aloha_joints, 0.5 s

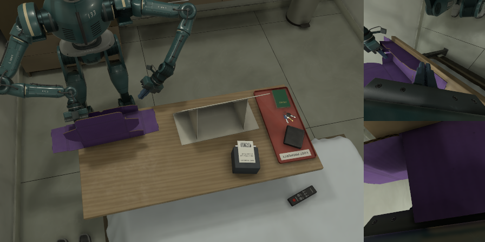R joints 58 40 -95 114 -3 -76 96, 510 -137 850, 85 -3 -53, 4 100 0, 2. L joints 91 69 -120 112 124 -38 14, 389 200 870, 5 -67 -74, 4 74 -67, 4. Torso joints 396. Base. Camera 1357 48 2283, -47 19 -86, 31 95 4
[1.587, 1.208, -2.088, 1.947, 2.166, -0.662, 0.236, 0.03, 1.010, 0.693, -1.659, 1.982, -0.056, -1.325, 1.672, 0.02, 0.396, 0.000, 0.000, 0.000]

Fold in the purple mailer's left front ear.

[1.545, 1.113, -2.089, 1.921, 2.143, -0.585, 0.291, 0.00, 1.000, 0.688, -1.668, 1.969, -0.084, -1.323, 1.683, 0.00, 0.395, 0.000, 0.000, 0.000]
